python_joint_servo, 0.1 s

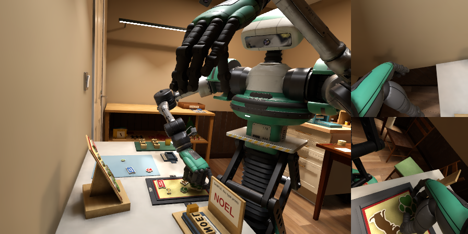R joints 55 51 -79 111 89 -54 -48, 345 -63 21, -1 -1 -100, -13 99 0, 27, tips 16 18 107, 16 75 108, 6 45 63, -10 42 56, -22 41 51. L joints 85 23 -45 73 45 -96 31, 632 150 379, 0 -1 -100, -100 0 0, 96, tips 15 12 123, 21 -106 124, 4 -106 125, -13 -107 122, -28 -104 102. Torso joints 329. Base. Camera 897 356 382, -70 -70 -17, -71 70 8
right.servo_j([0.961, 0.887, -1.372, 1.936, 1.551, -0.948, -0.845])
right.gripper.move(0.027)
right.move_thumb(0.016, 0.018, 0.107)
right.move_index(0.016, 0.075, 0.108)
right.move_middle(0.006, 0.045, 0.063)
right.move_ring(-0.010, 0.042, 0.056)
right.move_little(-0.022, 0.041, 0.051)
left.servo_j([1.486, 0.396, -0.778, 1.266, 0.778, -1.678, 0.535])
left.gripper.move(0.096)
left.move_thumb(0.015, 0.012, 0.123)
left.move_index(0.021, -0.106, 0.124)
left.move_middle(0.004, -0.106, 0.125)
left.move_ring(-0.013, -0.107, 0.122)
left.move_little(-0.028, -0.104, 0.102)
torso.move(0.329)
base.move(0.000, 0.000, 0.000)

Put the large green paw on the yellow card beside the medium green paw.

right.servo_j([0.950, 0.883, -1.378, 1.927, 1.540, -0.936, -0.863])
right.gripper.move(0.011)
right.move_thumb(0.016, 0.025, 0.105)
right.move_index(0.017, 0.069, 0.106)
right.move_little(-0.021, 0.041, 0.052)
